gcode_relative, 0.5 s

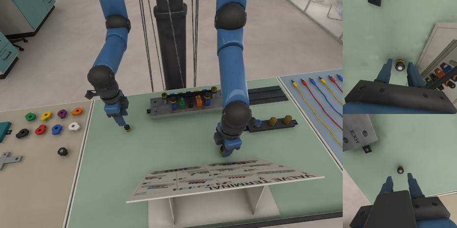R 453 -215 87, 0 0 -100, 100 0 0, 42. L 577 183 25, 0 0 -100, 98 20 0, 42. Base. Camera 870 23 659, -60 -5 -80, 1 100 -7

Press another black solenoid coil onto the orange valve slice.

T2 G91 G1 X-0.1 Y0.0 Z0.4 A0.0 B0.0 C0.0 S15.5
